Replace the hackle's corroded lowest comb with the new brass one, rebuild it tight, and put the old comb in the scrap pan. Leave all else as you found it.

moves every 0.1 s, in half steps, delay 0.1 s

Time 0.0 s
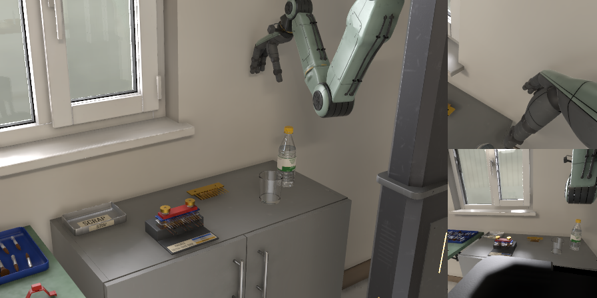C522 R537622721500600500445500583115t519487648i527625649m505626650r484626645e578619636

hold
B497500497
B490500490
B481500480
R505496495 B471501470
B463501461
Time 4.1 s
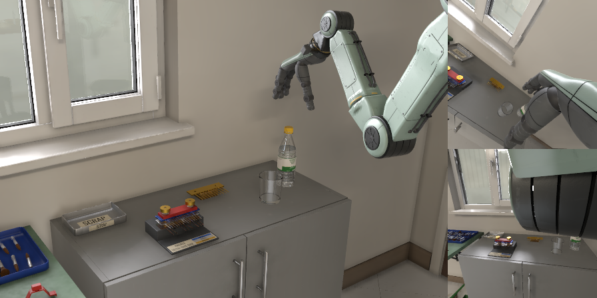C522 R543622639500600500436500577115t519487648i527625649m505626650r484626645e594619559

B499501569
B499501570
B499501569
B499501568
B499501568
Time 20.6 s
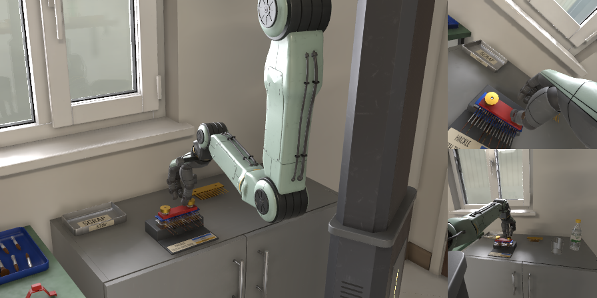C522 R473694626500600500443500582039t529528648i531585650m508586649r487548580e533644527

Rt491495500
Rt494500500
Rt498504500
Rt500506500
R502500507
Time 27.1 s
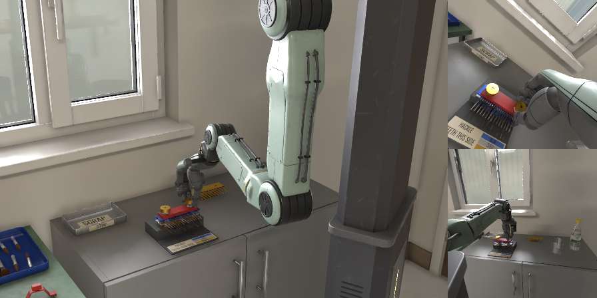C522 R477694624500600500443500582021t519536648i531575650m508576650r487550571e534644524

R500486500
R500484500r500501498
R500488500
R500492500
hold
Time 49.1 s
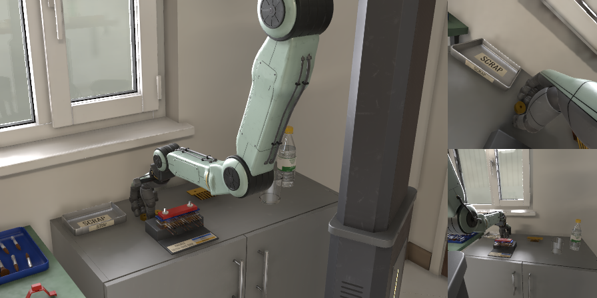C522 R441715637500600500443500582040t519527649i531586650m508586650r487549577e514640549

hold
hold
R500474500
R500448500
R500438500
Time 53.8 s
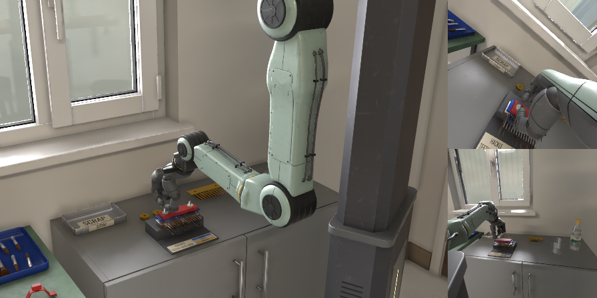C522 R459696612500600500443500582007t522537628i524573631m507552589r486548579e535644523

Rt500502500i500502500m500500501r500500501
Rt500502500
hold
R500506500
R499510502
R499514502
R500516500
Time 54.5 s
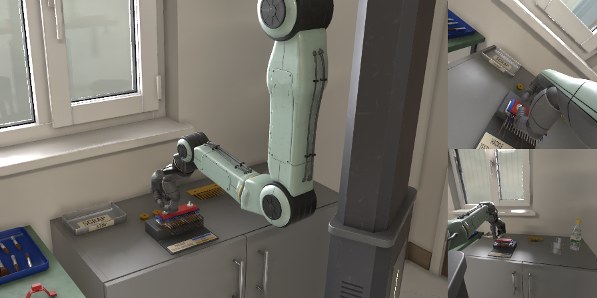C522 R459697612500600500443500582006t522539628i524574630m508552590r486549580e535644524

R500516500
R500512500
hold
hold
Rt500501500i500499500
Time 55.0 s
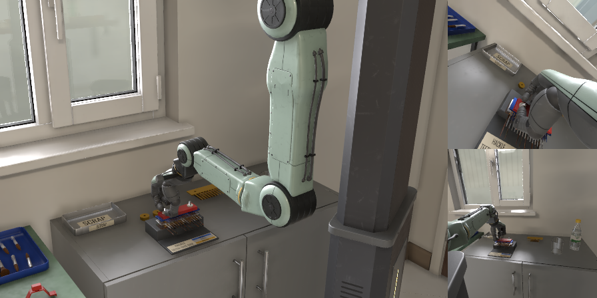C522 R459700612500600500443500582005t522539628i524574630m508552590r486549580e535644523

Rt500504500i500496500
hold
Rt500504500i500496500
Rt500500499i500499499m500500499r500500499
Rt500502498i500497498m500500497r500500497
Rt501503498i501496498m500500496r500500496
Rt501504498m500500496
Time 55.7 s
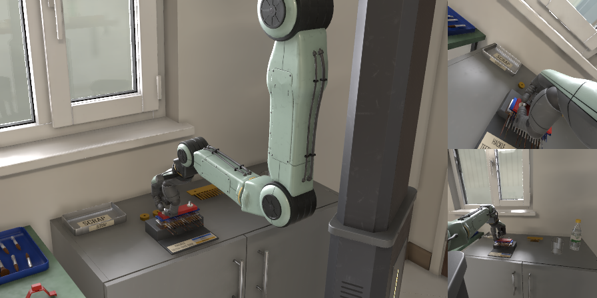C522 R459700612500600500443500582003t522540628i524572630m508552588r486549578e535644523

Rm500500496r500500497
Rm500500496r500500497
Rm500500496r500500497
Rm500500496r500501497
Rm500500496r500501497
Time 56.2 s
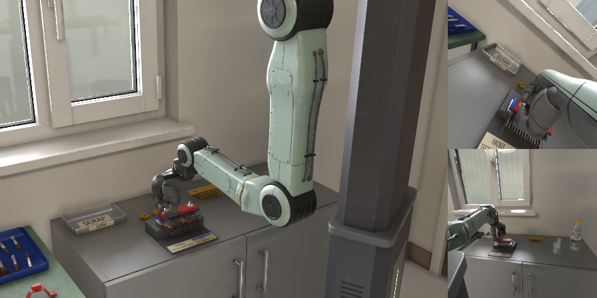C522 R459700612500600500443500582003t523540628i524572630m508552581r487549573e535644523

R500498500
R500494500m501501497r500501497
R500488500
R501484498
R500480500m500501499r500501498
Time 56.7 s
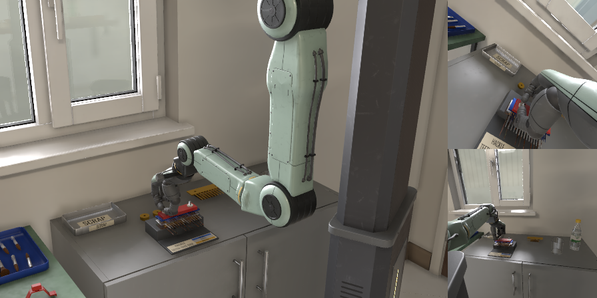C522 R459699612500600500443500582003t523540628i524572630m509553577r486550569e535644523

R500480500
R500486500
hold
hold
hold
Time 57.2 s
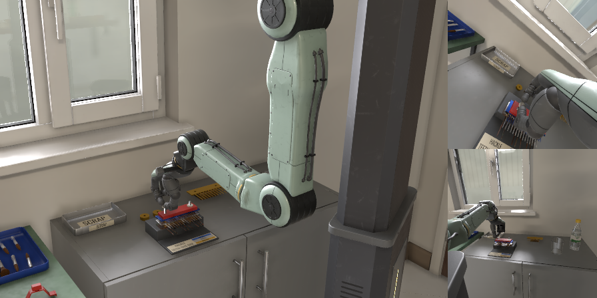C522 R459695612500600500443500582003t523541628i524572631m509554576r486551567e535644524

R500490506
R500480516
R498482539
R496488559
R494496575
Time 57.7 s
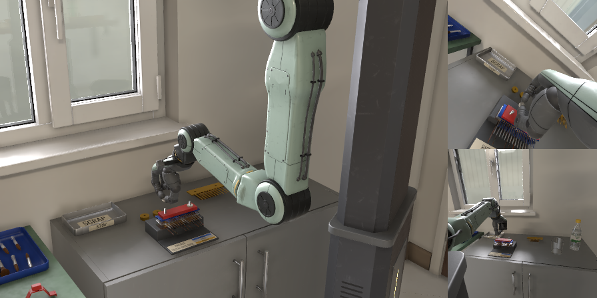C522 R459692618500600500443500582003t523541628i524572631m509554576r486551567e533644527

R495506586
R496516588
R496526582
R495534569
R497544557
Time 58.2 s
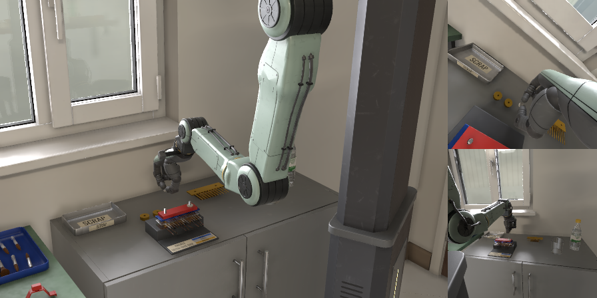C522 R458697643500600499442501582003t523541628i524572631m509554576r486551567e522642546

R498556551
R497566547
R497566532
R498560514
R499548502
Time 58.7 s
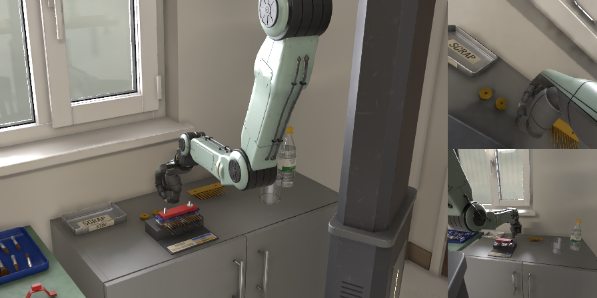C522 R457714653500600499443501582003t523541628i524572631m509554576r486551567e517638557

R501534498
R501524498
R500516500t500503499
R500508500t500501500i500499500
Rt500499500i500501500
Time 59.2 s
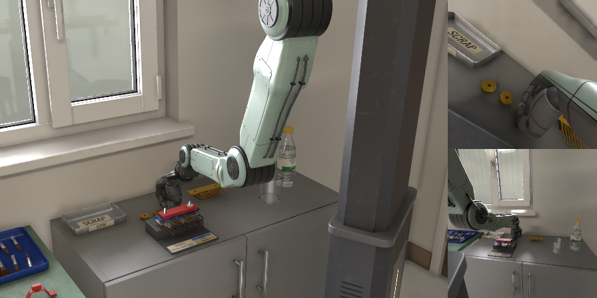C522 R457720653500600500443500582004t523540628i524572631m509554576r486551567e516638558

hold
Rt500498500i500502500
Rt500497500i500503500m500499505r500498505
Ri499503500m500499507r500497507
Rm499500507r500497508
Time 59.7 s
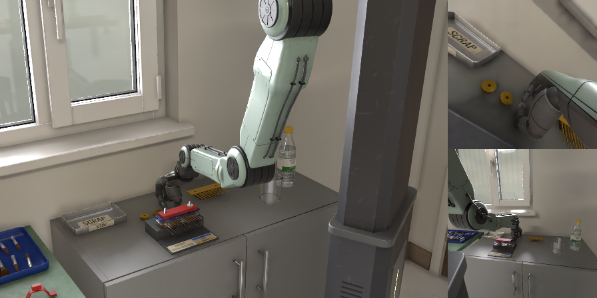C522 R457720653500600500443500582007t522538628i524575631m509553580r486549572e517638558

Rm499500507r500499507
Rm500499506r500500505
Rm500499505
Rr500500502
hold
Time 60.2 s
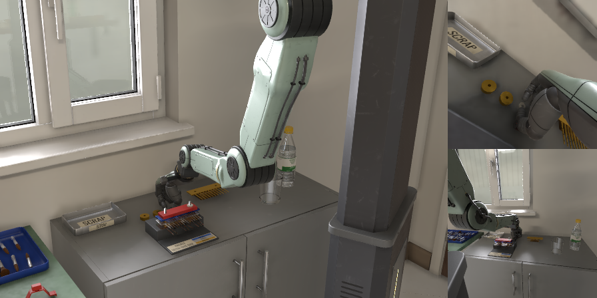C522 R457720653500600500443500582008t522537628i523576631m508552589r486548579e517638558

R500498500t500501501i500498500m500500501
R501484498t500501500i500498499
R504468495t500503499i501496498m500500497r500501497
R508446486t500499500i500499500m500501500r500501500
R515428475t500501500i500498500m500501500r500500499
R524420465t500503499i500497499m500500497r500500497
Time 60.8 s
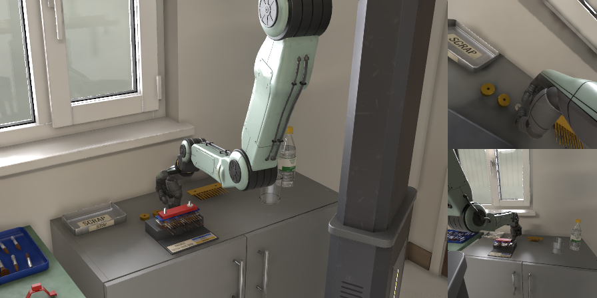C522 R459711651500600500443500582006t522538628i524573630m508553588r486549579e520640552

R531422457t500501500i500501500m500500501r500500501
R529432456r500500502
R526444459
R532466453m500500501
R538488444
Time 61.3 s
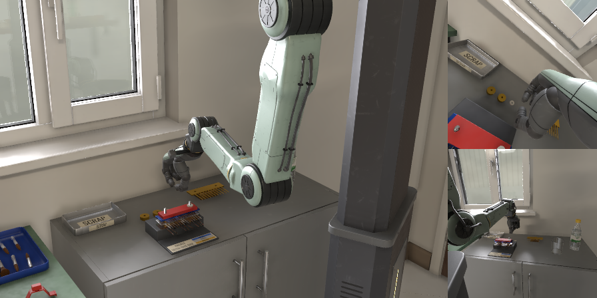C522 R466692640500600501443499582005t522539628i524574630m508553589r486549580e527643539

R542504437
R540512436
R530518452
R518524474
R508520492
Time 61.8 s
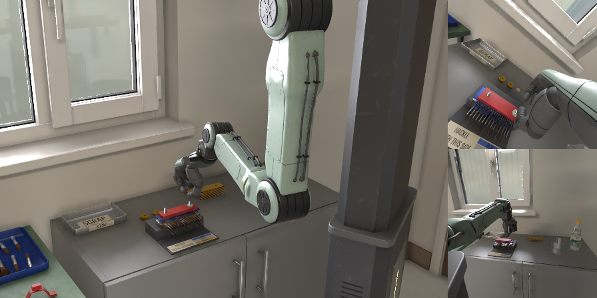C522 R476694624500600501443499582005t522539628i524574630m508553589r486549580e534644524

R502508499
hold
hold
hold
R500506500
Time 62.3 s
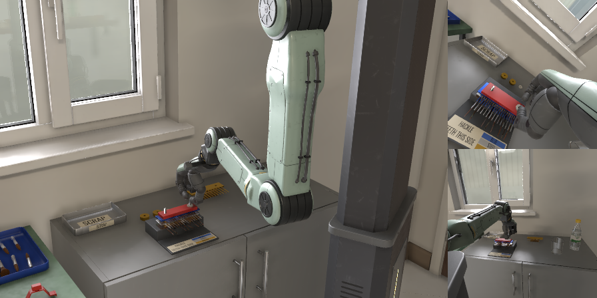C522 R477696624500600500443500582005t522539628i524574630m508553589r486549580e534644524

R498512501
R498516501
R500516500
R501514498
R500510500
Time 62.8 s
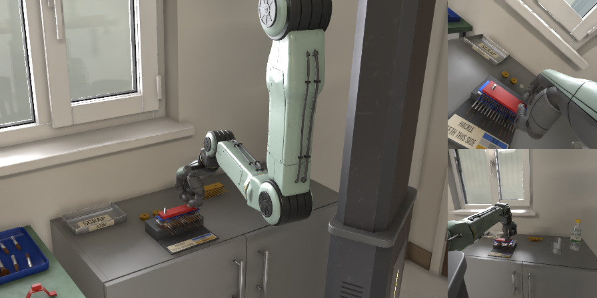C522 R476699624500600500443500582005t522539628i524574630m508553589r486549580e534644524

hold
hold
Rt500502500i500499500
Rt500505500i500496501
hold
